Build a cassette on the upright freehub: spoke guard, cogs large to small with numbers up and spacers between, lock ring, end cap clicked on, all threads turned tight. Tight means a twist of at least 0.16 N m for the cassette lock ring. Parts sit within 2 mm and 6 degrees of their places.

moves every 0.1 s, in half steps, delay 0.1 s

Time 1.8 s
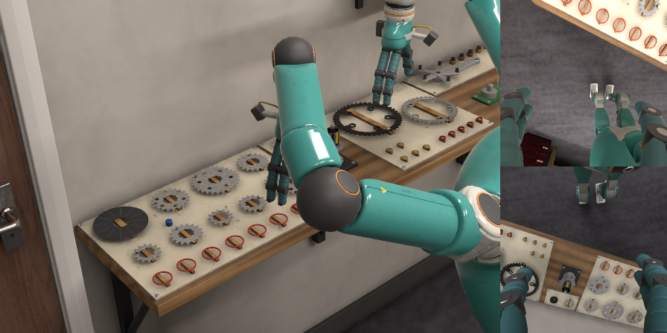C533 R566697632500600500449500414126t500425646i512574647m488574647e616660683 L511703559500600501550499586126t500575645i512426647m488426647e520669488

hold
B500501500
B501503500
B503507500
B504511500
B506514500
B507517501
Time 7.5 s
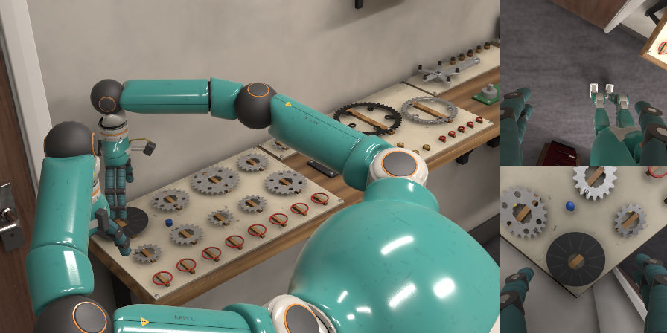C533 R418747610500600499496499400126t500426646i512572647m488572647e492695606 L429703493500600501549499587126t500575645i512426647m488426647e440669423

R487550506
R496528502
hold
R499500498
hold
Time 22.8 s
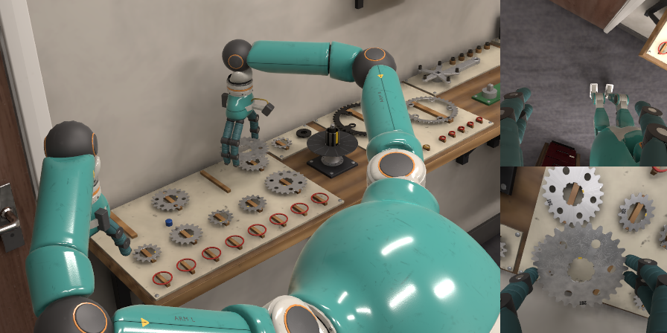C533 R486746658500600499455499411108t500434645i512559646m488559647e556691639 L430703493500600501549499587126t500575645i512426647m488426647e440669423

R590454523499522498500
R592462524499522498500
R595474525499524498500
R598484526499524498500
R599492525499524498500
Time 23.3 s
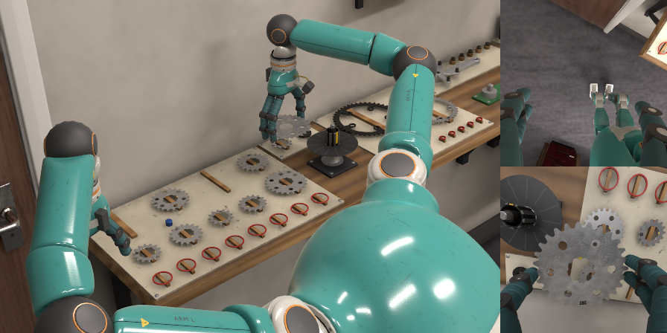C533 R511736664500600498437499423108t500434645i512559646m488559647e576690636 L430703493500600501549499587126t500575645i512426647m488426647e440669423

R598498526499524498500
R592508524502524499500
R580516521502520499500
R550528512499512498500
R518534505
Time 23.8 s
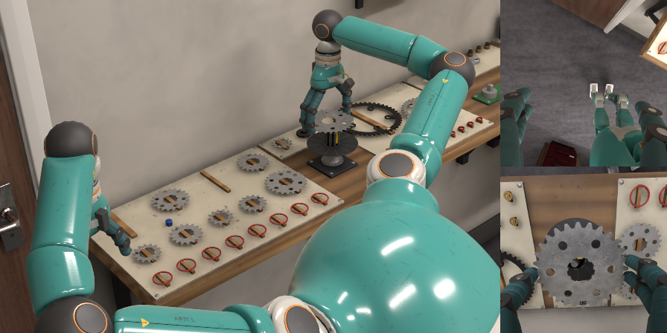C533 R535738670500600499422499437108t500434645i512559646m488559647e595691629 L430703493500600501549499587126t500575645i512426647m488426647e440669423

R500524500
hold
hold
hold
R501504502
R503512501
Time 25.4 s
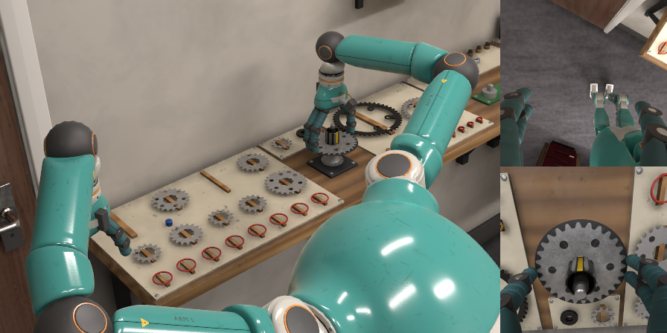C533 R537751670501600498422499438112t500432645i512561646m488560647e597691628 L430703493500600501549499587126t500575645i512426647m488426647e440669423

Rt500499500
Rt500501501
hold
hold
Rt500501500
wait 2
R500474500
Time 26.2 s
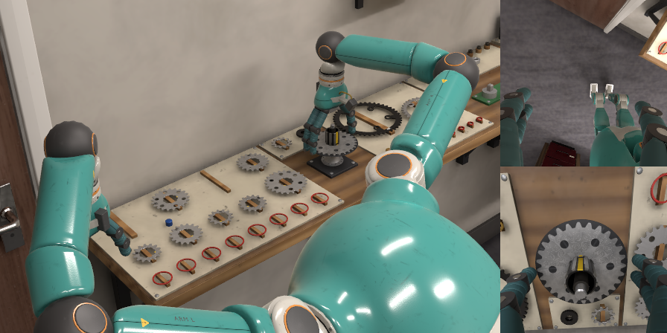C533 R537751670500600498422499438121t500431646i512568646m488569646e597691628 L430703493500600501549499587126t500575645i512426647m488426647e440669423

R499448498t500504500i500495500m500495500
R494432492500502500500t500512500i500487500m500488500
R485430483500504500500m500488500
R463454458500508500500t500509500i500488500m500488500
R441484435500510500500t500505500i500487500m500488500
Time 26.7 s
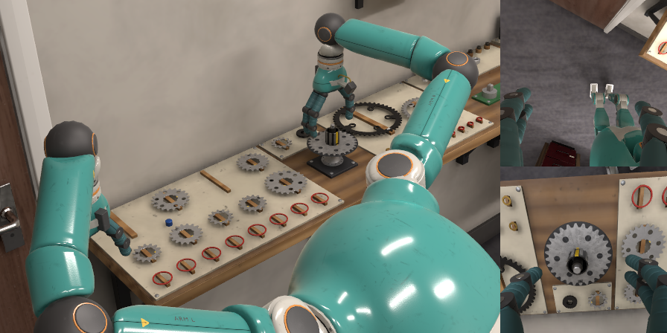C533 R535737668500600499421499439102t500440646i512558646m488559647e596690628 L430703493500600501549499587126t500575645i512426647m488426647e440669423

R432500423500512500500t500504500i500487500m500488500
R430504420500514500500t500505500i500488500m500488500
R430508420500514500500t500507500i500488500m500488500
R431512422500514500500t500509500i500488500m500488500
R432514423498514501500t500509500i500490500m500489500
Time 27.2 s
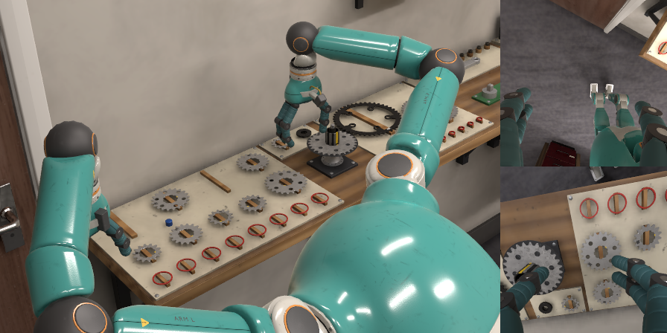C533 R517736648500600500414500449077t500448646i512541646m488542647e589689631 L430703493500600501549499587126t500575645i512426647m488426647e440669423

R431514422498514501500t500510500i500495500m500495500
R431516422498512501500t500509500i500497500m500496500e435492517
R431516422500512500500t500511500e430490515
R431514422500514500500t500502500i500496500m500496500e424488511
R431518422498514501500t500510498i500490498m500489498
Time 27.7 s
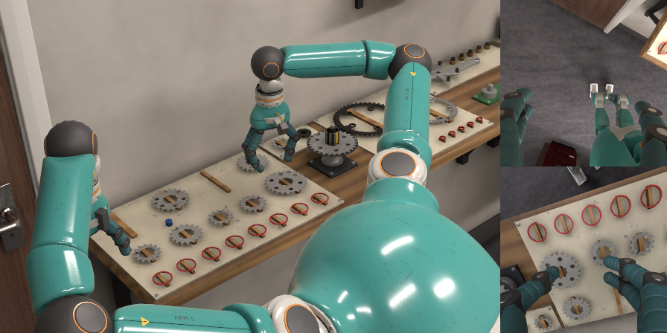C533 R498740627500600500409500460054t500462646i512532646m488533647e572688636 L430703493500600501549499587126t500575645i512426647m488426647e440669423

R432516423499514503500t500502499i500499500m500499500
R432516423500514500500t500512498i500494499m500494499
R431516422500514500500t500500501i500505501m500505501
R431516422499512503500
R431516422499512503500t500496501e406494477
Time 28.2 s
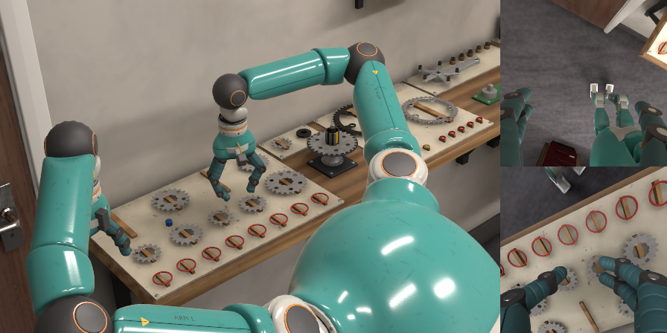C533 R479745606500600500404500472038t500471644i512526646m488527646e547687637 L430703493500600501549500587126t500575645i512426647m488426647e440669423

R431516422498514501500
R431516422500514500500
R431516422501514502500
R431514422499512503500e411500451
R432516423499512503500
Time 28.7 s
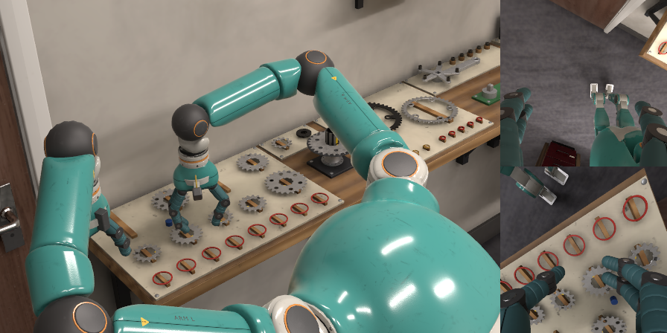C533 R460749585500600500401500485047t500468646i512531646m488531647e520687628 L429703493500600501549499587126t500575645i512426647m488426647e440669423

R434518423500514500500
R438520427500512500500
R455528450499508503500
R478534475499504503500
R492524493
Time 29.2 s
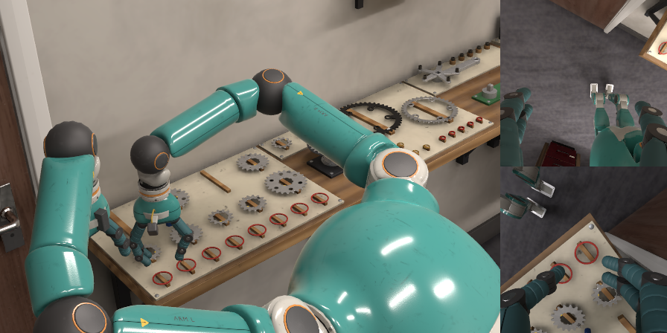C533 R443755566499600500400499495047t500467646i512531646m488531647e500690614 L429703493500600501549499587126t500575645i512426647m488426647e440669423

hold
hold
hold
R502518499e497502497
R503536497
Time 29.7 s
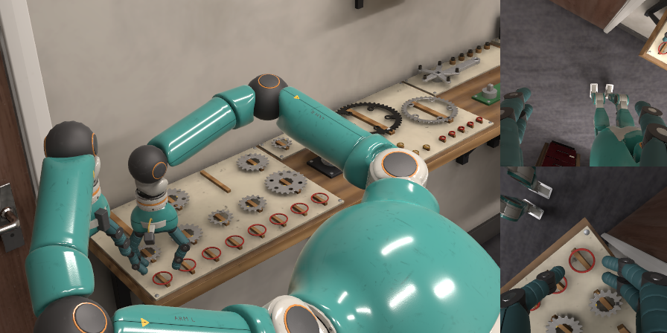C533 R442758565499600500400499496047t500467646i512531646m488531647e499692613 L430703493500600501549499587126t500575645i512426647m488426647e440669423

R501536497
R500524500
R500514500
hold
hold
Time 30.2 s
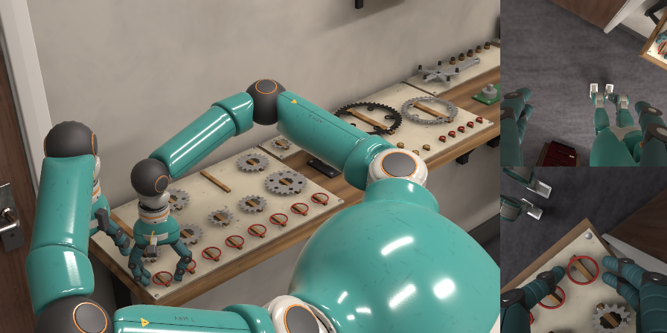C533 R442765564499600500400499496047t500467645i512531646m488531647e498695613 L430703493500600501549499587126t500575645i512426647m488426647e440669423

Rt500505500i500495500m500495500
hold
Rm500495500
Rt500505500i500495500m500495500
Rt500505500i500495500m500495500
Rt500505500m500495500
Rt500502500i500499500m500499500
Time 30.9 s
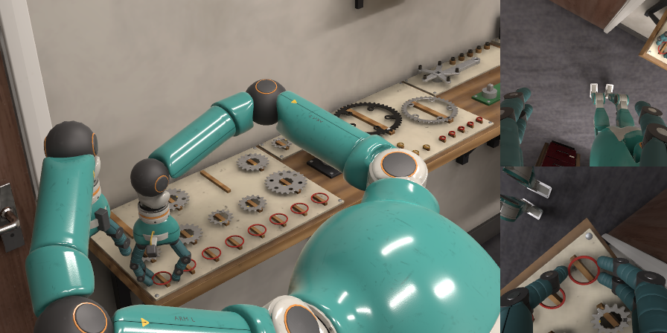C533 R443765564499600500400499496036t500472646i512525647m488524647e498695613 L430703493500600501549499587126t500575645i512426647m488426647e440669423

Rt500505498i500498499m500497499
Rt500508497i500495498m500495498
hold
R500498500t500508498m500494498
R500494500i500494499
R500494500
